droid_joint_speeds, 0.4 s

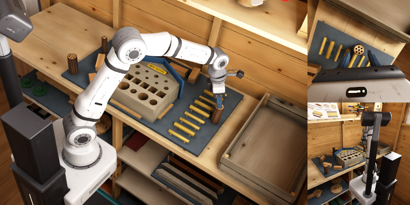R joints 35 22 93 -7 52 28, 530 -353 1030, 13 -21 -97, -85 -52 0, 55. Torso joints 441. Base. Camera -523 -658 2049, 60 36 -71, 58 -81 9

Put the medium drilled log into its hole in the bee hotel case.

[0.02, 0.05, -0.01, 0.01, -0.05, -0.02, 0.50, 0.000, 0.000, 0.000, 0.000]
